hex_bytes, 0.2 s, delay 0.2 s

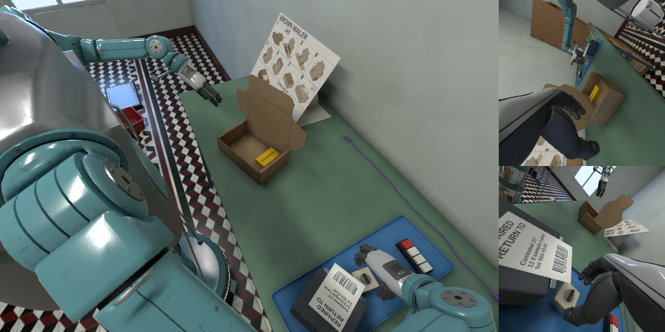R 273 608 130, 10 99 3, -31 0 95, 57, tips 15 11 124, 21 83 125, 4 83 125. L -150 520 698, 42 90 14, -67 20 72, 55, tips 15 -12 124, 21 -82 125, 4 -82 125. Base. Camera 1467, -2 79 61, 100 2 0

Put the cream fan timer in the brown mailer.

8147FD8B280080080053F8008008008008008008008008008008008008008008006D8800800800800800800800800800800800800
